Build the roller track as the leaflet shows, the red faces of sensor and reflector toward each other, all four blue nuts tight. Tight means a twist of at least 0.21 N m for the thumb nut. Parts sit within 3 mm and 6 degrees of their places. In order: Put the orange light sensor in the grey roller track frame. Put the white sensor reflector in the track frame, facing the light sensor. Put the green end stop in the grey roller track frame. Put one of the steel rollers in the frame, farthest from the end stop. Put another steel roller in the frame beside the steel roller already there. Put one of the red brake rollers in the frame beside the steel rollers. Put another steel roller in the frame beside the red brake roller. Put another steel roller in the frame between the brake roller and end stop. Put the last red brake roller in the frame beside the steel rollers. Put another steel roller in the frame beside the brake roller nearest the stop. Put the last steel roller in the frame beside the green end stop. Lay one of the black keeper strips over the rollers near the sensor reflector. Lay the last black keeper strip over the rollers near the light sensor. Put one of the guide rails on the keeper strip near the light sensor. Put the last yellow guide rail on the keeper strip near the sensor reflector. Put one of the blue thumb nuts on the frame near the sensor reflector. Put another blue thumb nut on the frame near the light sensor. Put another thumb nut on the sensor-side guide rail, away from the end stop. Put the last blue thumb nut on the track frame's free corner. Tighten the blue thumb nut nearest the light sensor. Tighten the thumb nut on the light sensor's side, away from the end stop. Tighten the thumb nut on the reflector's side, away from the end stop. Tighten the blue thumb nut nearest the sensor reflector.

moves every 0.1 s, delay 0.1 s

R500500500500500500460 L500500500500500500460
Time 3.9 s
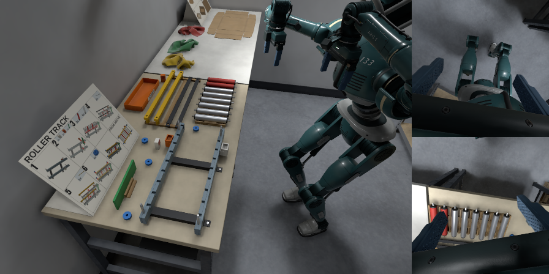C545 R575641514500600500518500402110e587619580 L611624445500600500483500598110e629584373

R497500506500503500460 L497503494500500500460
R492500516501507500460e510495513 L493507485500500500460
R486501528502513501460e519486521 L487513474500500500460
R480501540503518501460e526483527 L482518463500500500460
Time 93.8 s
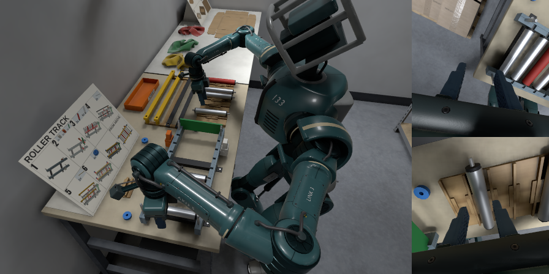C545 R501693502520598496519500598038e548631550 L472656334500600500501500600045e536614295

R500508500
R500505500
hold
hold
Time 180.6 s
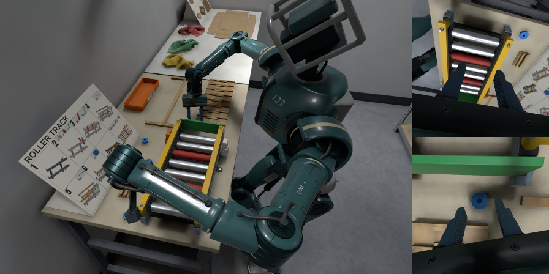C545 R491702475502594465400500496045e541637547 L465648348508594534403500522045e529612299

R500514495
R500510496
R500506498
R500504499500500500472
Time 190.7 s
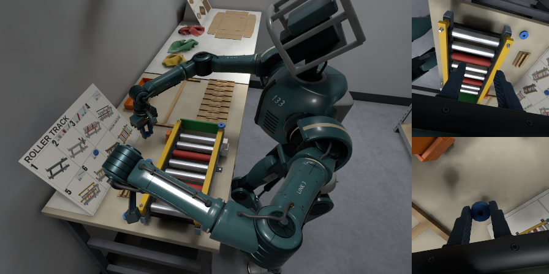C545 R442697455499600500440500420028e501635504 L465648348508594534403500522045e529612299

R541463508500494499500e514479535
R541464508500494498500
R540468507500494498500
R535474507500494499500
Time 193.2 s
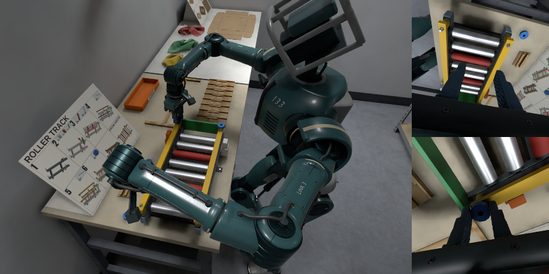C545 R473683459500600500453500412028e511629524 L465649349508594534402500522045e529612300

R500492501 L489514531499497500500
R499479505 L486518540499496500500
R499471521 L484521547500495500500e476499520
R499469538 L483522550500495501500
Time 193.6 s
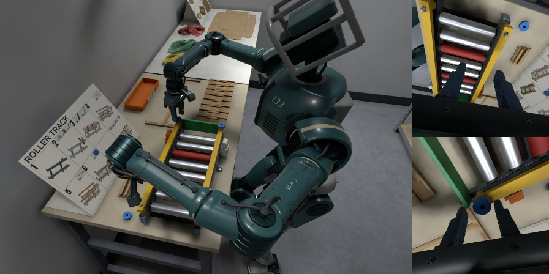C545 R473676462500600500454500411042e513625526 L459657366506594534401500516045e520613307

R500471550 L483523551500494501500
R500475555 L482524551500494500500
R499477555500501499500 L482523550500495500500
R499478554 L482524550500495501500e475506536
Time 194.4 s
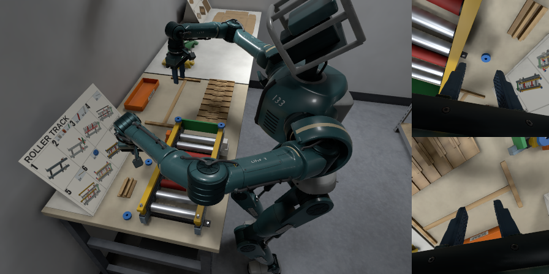C545 R473658501500600500453500411042e533621543 L446678410501594534400501501045e499619338

R499496510 L488539533500496501500
R500497507 L491541523
L494535513501498501500
L497527506
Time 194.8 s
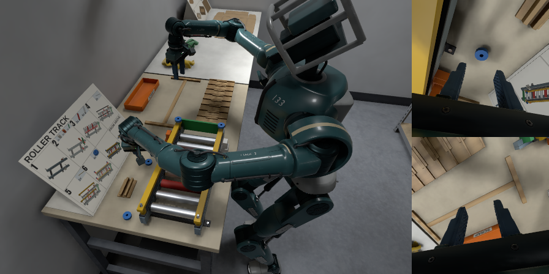C545 R473657504500600499453500412042e534621543 L442693420499594534400500497045e496626349

L499518502
L500512500e499503503
L499507499
L499504499
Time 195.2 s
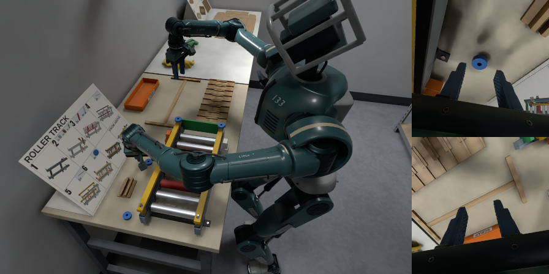C545 R473657504500600500453500411042e534621543 L442700421498594534400499496045e495631351

hold
L500501500
hold
hold
L500501502499504500500
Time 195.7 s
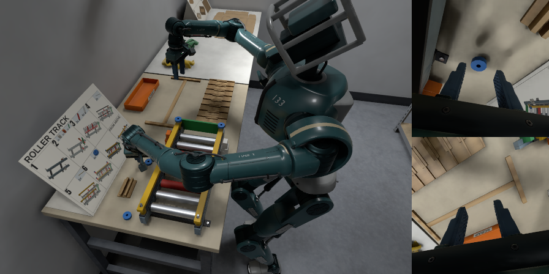C545 R473657504500600500453500411042e534621543 L442701421498594534400499496045e495631351

L500503503499509499500
L501505505500511499500
L500506505500510500500
L501511506500507500500
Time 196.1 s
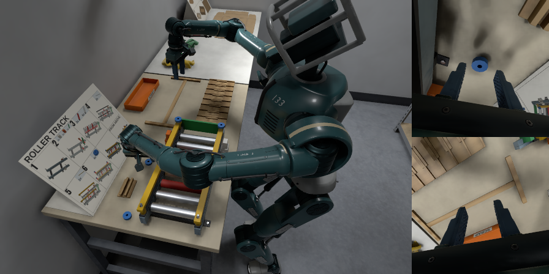C545 R473657504500600500453500411042e534621543 L442702423503594534400500508045e495633355

L501515506
L501515505
L500511504
L500508503
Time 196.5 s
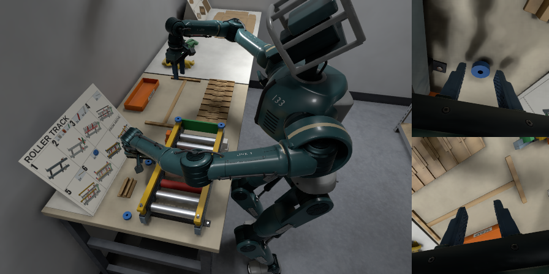C545 R473657504500600500453500411042e534621543 L442708425504594533401500512045e495638359

L500505502500500500473
hold
hold
L500500500
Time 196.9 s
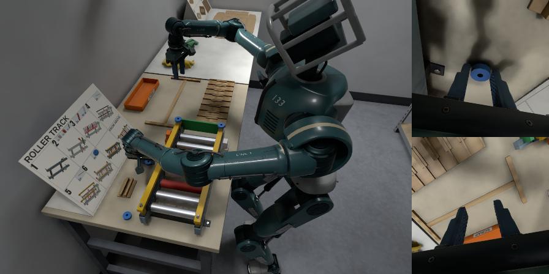C545 R473657504500600500453500411042e534621543 L442710426505594533401500512029e496639360

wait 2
L500498500
L500489499
L500477498
L501463492e498476486
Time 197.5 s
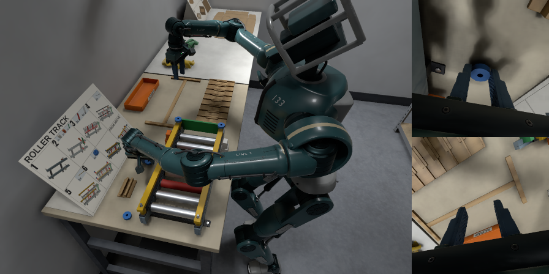C545 R473657504500600500453500411042e534621543 L442706425504594533401500512028e495636359

L502455484500499500500
L503455470500498500500
L505461458500497499500
L507470449500497499500
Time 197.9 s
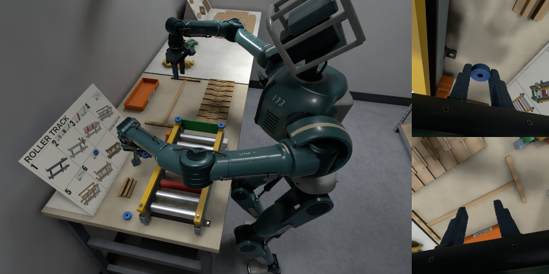C545 R473657504500600500453500411042e534621543 L443690418503594533401499511028e496627349

L507478443500497500500e517484452
L507484441500496500500
L508486441500496499500
L508486441500497499500
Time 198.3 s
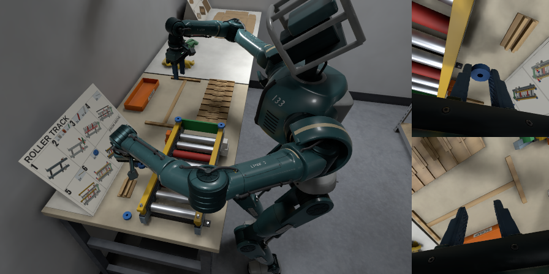C545 R473657504500600500453500411042e534621543 L445679392501594534400500504028e505620324

L507486441500497499500e525493465
L507488443500496499500
L507490446500496500500
L505496458
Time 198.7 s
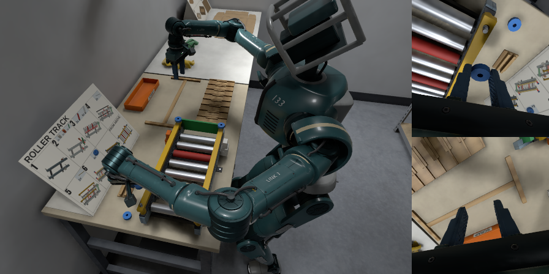C545 R473656504500600500453500411042e534621543 L448674369500594534400500500028e513618313

L503501469500498500500
L502507483
L501509493
L500508498
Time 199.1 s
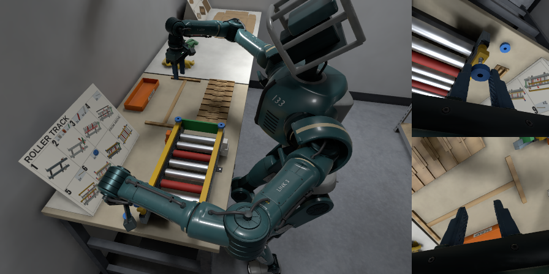C545 R473657504500600500453500411042e534621543 L449674355499594534400500497028e519620306

L500505500
L500502500
hold
hold
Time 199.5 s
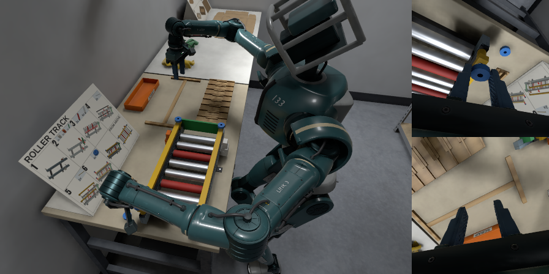C545 R473657504500600500453500411042e534621543 L449676355499594534400500497028e519621306

L499504505
L499508510
L499509513
L499509512
L500508508
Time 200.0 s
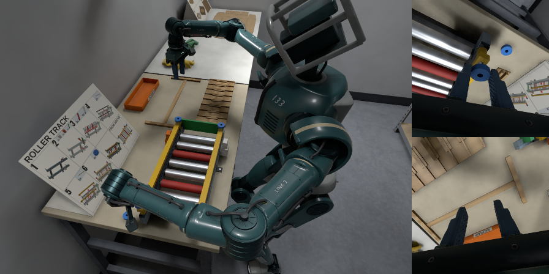C545 R473657504500600500453500411042e534621543 L449679359499594534400500497028e517622307

L500507503
L500506501
L500506500
L500505500e499498501
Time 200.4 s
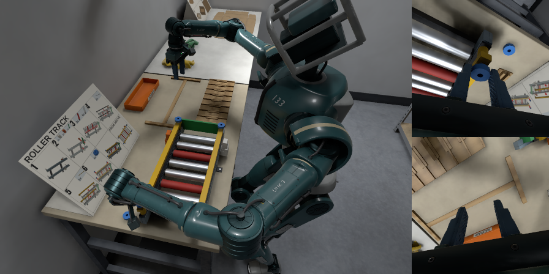C545 R473657504500600500453500411042e534621543 L449682360499594534400500497028e517623308

L500504500
hold
R499500500
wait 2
L500504500499500500515
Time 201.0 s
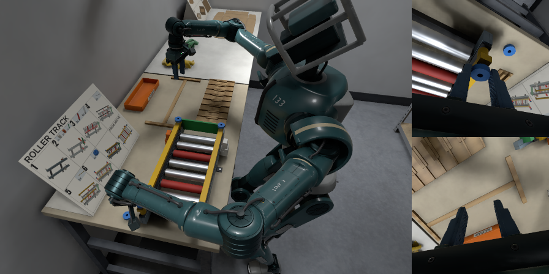C545 R473656504500600500453500411042e534621543 L449682360499594534400500497028e517622308

L500504500499500500513
hold
L499500500
L500497500
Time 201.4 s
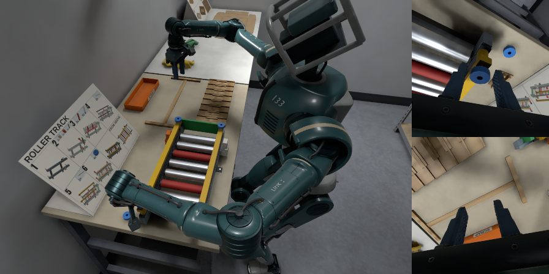C545 R473657504500600500453500411042e534621543 L449684360499594534400500497041e516622308

L500489500500501500500
L499480500500505502500
L495479501498518506500
L492484502495532510504
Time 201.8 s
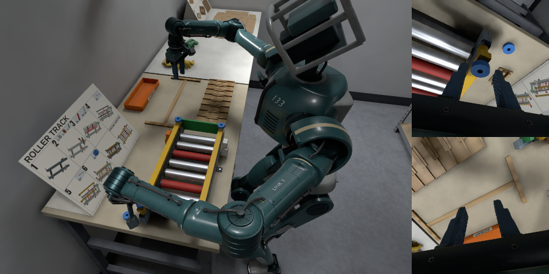C545 R473656504500600500453500411042e534621543 L449679360499594534400499500041e517621308

L490491503494540512500
L490496502494543512500e489496513
L490499502493544511500
L489499502493545511500
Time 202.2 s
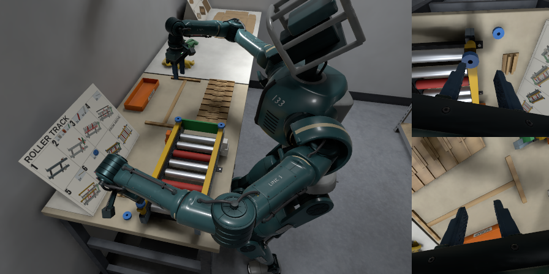C545 R473656504500600500453500411042e534621543 L444674361500597525421484560045e511619314

L490500503494545510500
L490500502494545508500e491498514
L490499502494545507500e489497516
L489498503494546506500e490498517
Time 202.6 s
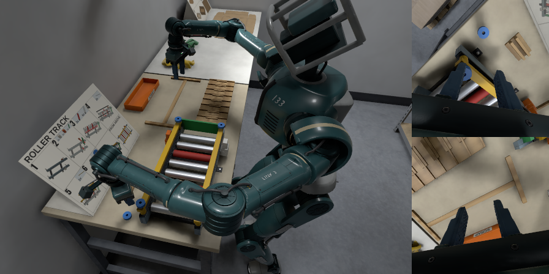C545 R473656504500600500453500411042e534621543 L440674362500599516478484596045e507619321

L489499503494547506500e489501517
L489501502494546505500e491500516
L490507502494546503500e490502518
L490516502494544502500e490507518
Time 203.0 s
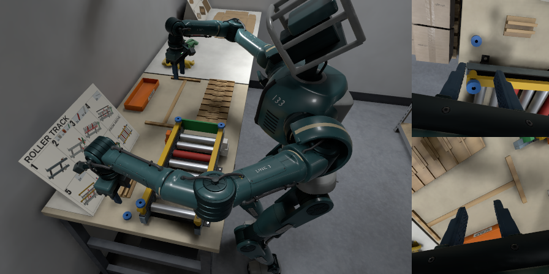C545 R473656504500600500453500411042e534621543 L436674364500600508538492592045e504619326

L491533502495538501500e492516515
L493546501497529501500e494520511
L497545500498516500500e496520507
L499535499499507500500
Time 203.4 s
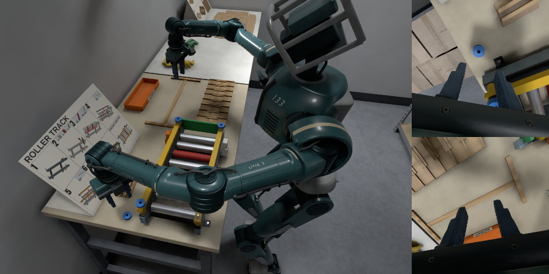C545 R473656504500600500453500411042e534621543 L432689364501600500583499556045e500627334

L500523500
L500515500
L500509500500500501500
L500506500
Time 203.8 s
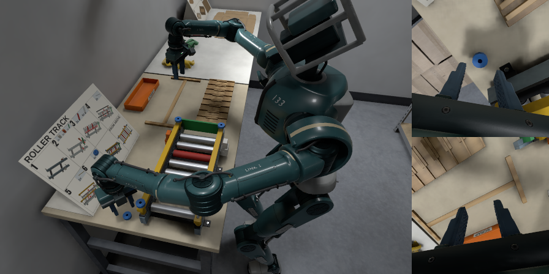C545 R473656504500600500453500411042e534621543 L432698364501600500585499553045e500631335

hold
hold
hold
L500508500500496500500
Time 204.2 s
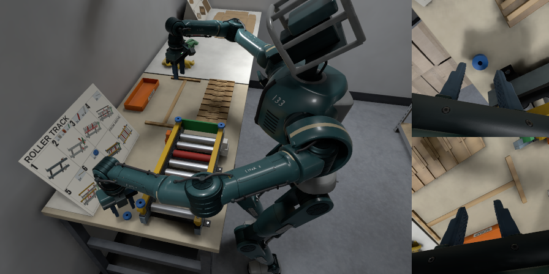C545 R473656504500600500453500411042e534621543 L432700364500600500585500553045e500631334

L500517499500494501500
L500521500500495501500
L500518500
L499513500
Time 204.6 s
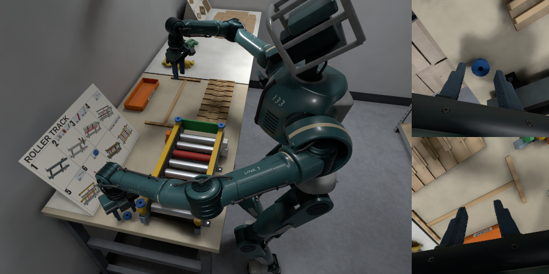C545 R473656504500600500453500411042e534621543 L432706364499600500581501559045e500634335

L500510500
L500506500
L500504500500500500472
L500502500
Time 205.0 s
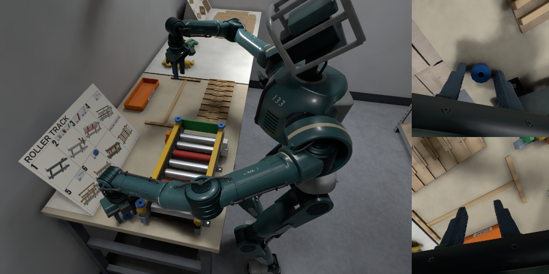C545 R473656504500600500453500411042e534621543 L432710364499600500581501559045e500637336

hold
hold
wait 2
L500498500
L500490500
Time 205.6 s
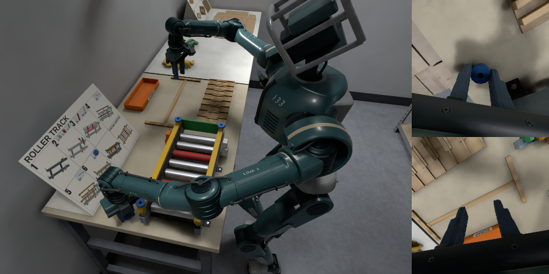C545 R473657504500600500453500411042e534621543 L432710364499600500581501559028e500637336

L500478500
L501465500e501478493
L503455500500499500500
L507448499500498499500
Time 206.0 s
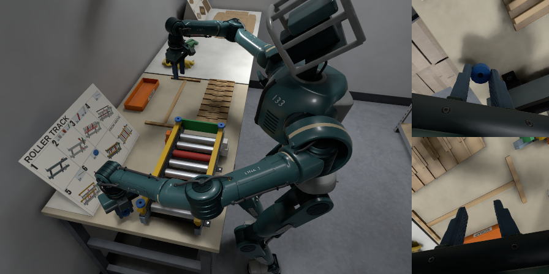C545 R473656504500600500453500411042e534621543 L432699364499600500581501559028e500629332

L512446498500497499500
L519447496500496500500
L527451494500494500500e517473474
L539464492500492499500
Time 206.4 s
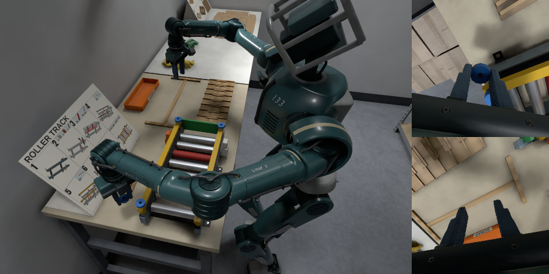C545 R473657504500600500453500411042e534621543 L438677363498600500578501563028e506618323

L549478490500489499500
L554493488500488499500
L556502488500488499500e534499464
L557506489500487499500
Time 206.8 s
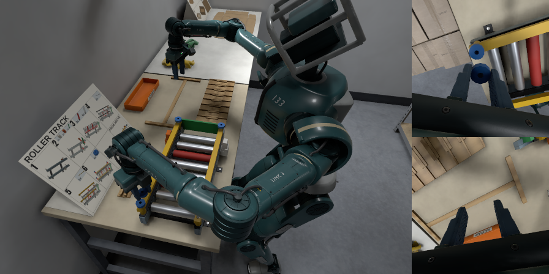C545 R473656504500600500453500411042e534621543 L456668359499600500568501573028e515615311

L557507489500487499500
L552509490500488499500
L546511491500490499500
L535512493500492498500
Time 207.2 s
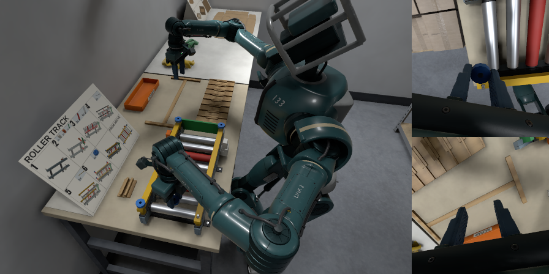C545 R473656504500600500453500411042e534621543 L480671354499600499554501584028e531617297

L524513495500495499500
L512512498500497499500
L504510499
L501507500
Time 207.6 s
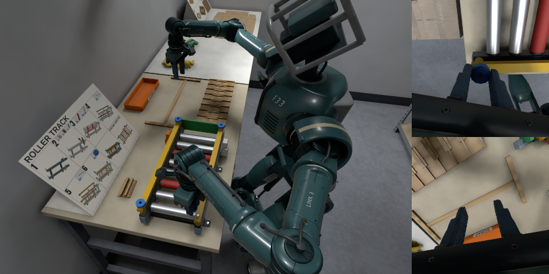C545 R473656504500600500453500411042e534621543 L491676351500600499546500589028e538620292

L500505500
hold
hold
hold
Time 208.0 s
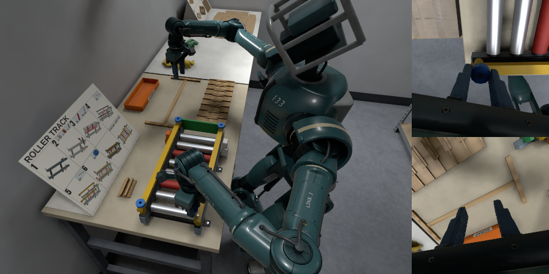C545 R473656504500600500453500411042e534621543 L491678351500600499546500589028e538621292

L505503497
L510507495501500501500
L509508495
L505507497
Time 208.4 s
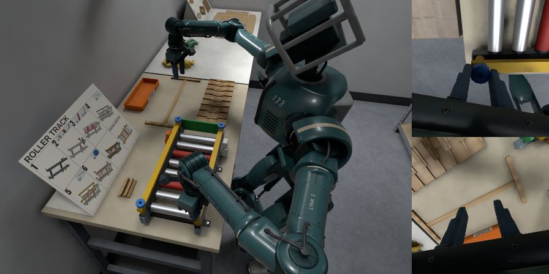C545 R473656504500600500453500411042e534621543 L494680350499600500546500589028e542622291

L502507499e502499499
L501507500e500499500
L500505500e500499500
L500504500
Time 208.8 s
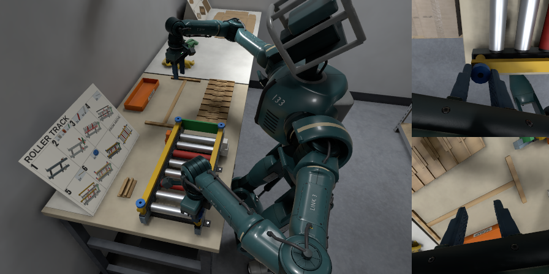C545 R473657504500600500453500411042e534621543 L495683349500600500546500589028e542622290

hold
hold
hold
R497501489500494500504 L499502499500500500515
R493502477500488500500 L499500499500500500514
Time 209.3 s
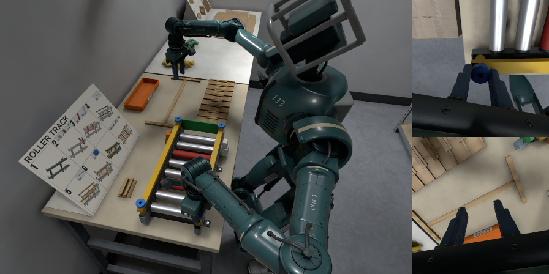C545 R473656504500600500453500411042e534621543 L495683349500600500546500589027e542622290

R489502465500482500500 L499491500500499500500
R487502459500479500497 L496480501500495500500
R489503460500480500500 L485478501500482500500
R491503467500483500500e480496482 L473481501500467500500
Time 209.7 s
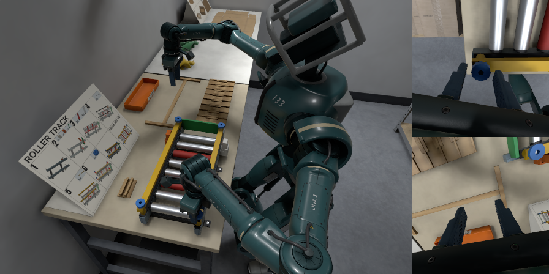C545 R469657491500600500476500403043e525621537 L494679349500600500544500590041e542621291

R493502477500488500500 L466487502500458500500
R495501485500492500500 L465492502500455500500
R497501491500495500500 L464495502500455500504
R498501494500497501500 L464496502500455500500e477492516
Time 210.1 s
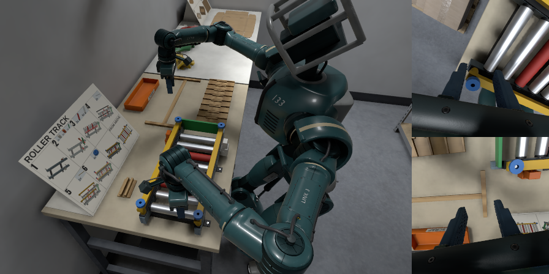C545 R465658479501600500497500400043e517619530 L479673350500600500480500598042e530618297

R499500497 L463496503500454500500e478491517
L464495502500454501500e478493518
L464495502500454501500e478495519
L464496502500454500500e478495521
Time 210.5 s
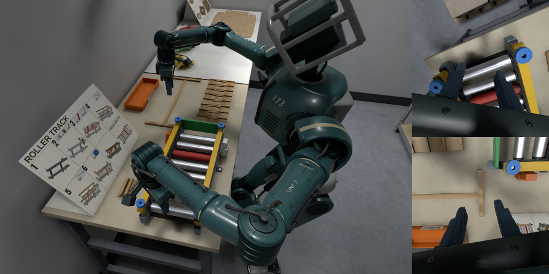C545 R465658478500600500498500400043e517619530 L465671352500600501428500569045e523615303

L464496502499455500503
L463495502499455501500
L464496502500455501495
L466497502500457500500
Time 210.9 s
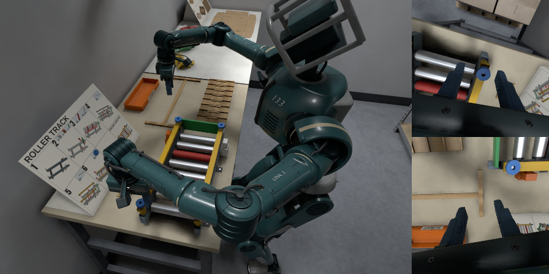C545 R465658478500600500498500400043e517620530 L447669353500600500400500499048e511614316

L472497502499464500500
L478497502499473501500e489497520
L485498501500481501500
L490499500500488501500
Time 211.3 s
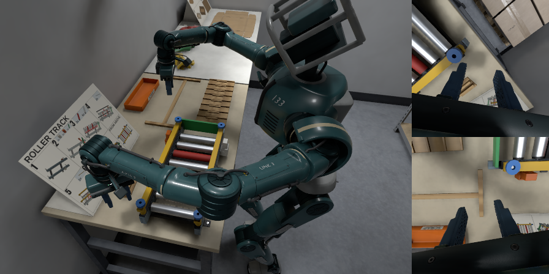C545 R465658478500600500498500400043e517620530 L436668354500600500411500455043e506613324

L494500500500492500500
L496500500500495500500
hold
hold
